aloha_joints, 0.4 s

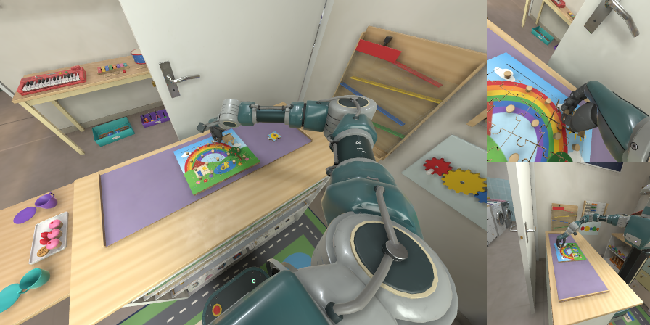R joints 81 56 -93 97 52 -52 53, 628 -224 40, 5 1 -100, 100 3 5, 4, tips 16 35 124, 24 53 126, 7 56 125, -10 41 61, -22 41 55. Torso joints 621. Base. Camera 118 -44 539, 53 -33 -78, -53 -85 0
[1.405, 0.976, -1.621, 1.690, 0.909, -0.900, 0.933, 0.04, 0.016, 0.035, 0.124, 0.024, 0.053, 0.126, 0.007, 0.056, 0.125, -0.010, 0.041, 0.061, -0.022, 0.041, 0.055, 0.621, 0.000, 0.000, 0.000]

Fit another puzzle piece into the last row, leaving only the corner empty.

[1.405, 0.979, -1.620, 1.696, 0.906, -0.902, 0.936, 0.00, 0.016, 0.039, 0.123, 0.023, 0.051, 0.125, 0.006, 0.053, 0.123, -0.010, 0.041, 0.061, -0.021, 0.041, 0.055, 0.622, 0.000, 0.000, 0.000]
